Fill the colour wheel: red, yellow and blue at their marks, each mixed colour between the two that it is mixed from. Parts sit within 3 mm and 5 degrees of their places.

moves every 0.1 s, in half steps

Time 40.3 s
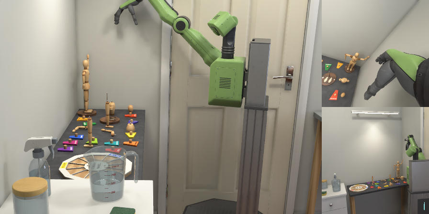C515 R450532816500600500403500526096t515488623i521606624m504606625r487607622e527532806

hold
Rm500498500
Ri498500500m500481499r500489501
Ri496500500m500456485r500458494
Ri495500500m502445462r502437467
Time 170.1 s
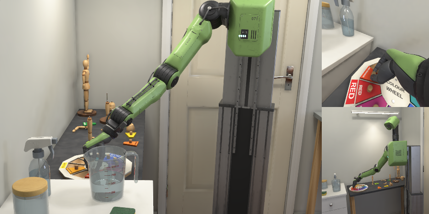C515 R439653593502593464402495481002t516535624i516559625m507545563r489543555e505578666

hold
hold
R500500500500500500500
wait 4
R502500500t500506498i501494498
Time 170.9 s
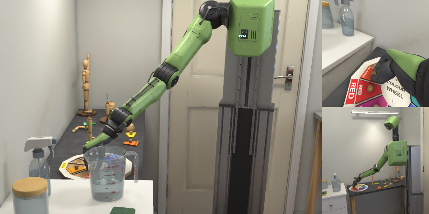C515 R439654593502593464402495481002t516535624i516559625m507545563r489543555e505578666

R502502500t500501500i500499500
R500502500t500498500i500501500
R500498500t500497500i500503500
R500498500t500496500i499504500
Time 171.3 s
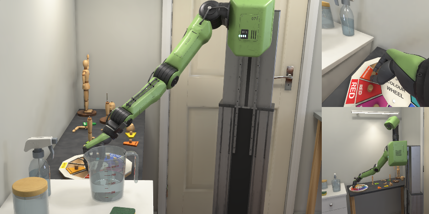C515 R439654593502593464402495481006t516532624i516561625m507545563r489543555e505578665

R500496500t500492500i499508500m500500502r500499503
R500492500t499490500i499510500m500499505r501498506
R500486502m500499504r501497507
R500478502502500502500m499499507r500499506
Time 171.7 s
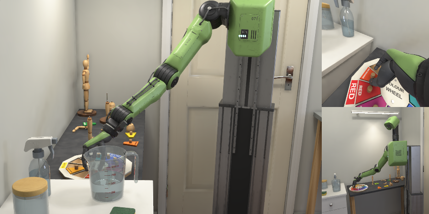C515 R439651593502593465402495481020t515523624i515571626m507544568r490540562e505579667

R501472504505500503500m499500506r500500504
R504470512511494504500t500499500m500500505r500500503
R507472519517488507500
R511478535530478512500m500500502
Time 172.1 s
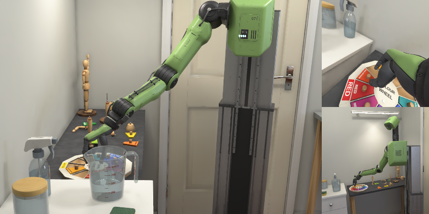C515 R439645597499597475404492474021t515522624i515572626m507543573r490540566e505581674

R514486550545470515500
R518494564555460516500
R521500572561454515500
R522506578565450512500
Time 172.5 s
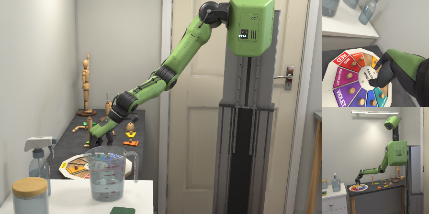C515 R443644613489598515417499443021t515521624i515572626m506543574r490540566e504583683

R524508579566448508500
R526508579563448504500
R527508581563446502500
R527508581562444498500
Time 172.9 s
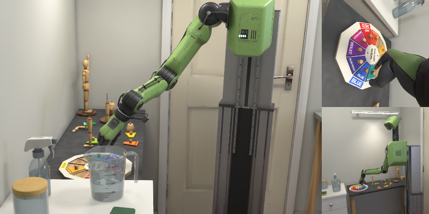C515 R448645633471581551445530422021t515521624i515572626m506543574r490540566e505585691

R526506579562444496500
R528504577562444492500
R528504575559444491500
R529502570555448487500
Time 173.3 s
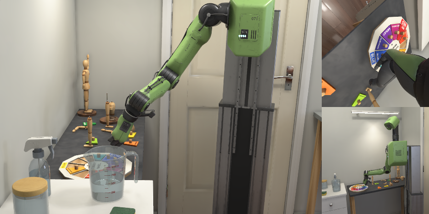C515 R453645650449556565481567428021t515521624i515572626m506543574r490540566e507587699

R526500563548454486500
R521500545537464488500
R514500528525474492500
R506500513514488496500
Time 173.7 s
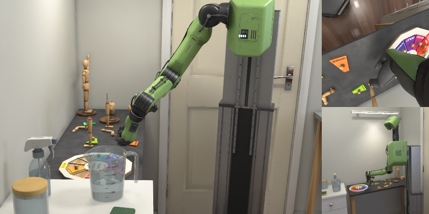C515 R457645659437544564503583445021t515521624i515572626m506543574r490540566e509588705

hold
R500500500
R500500500500500500500
B500500501
B500500511
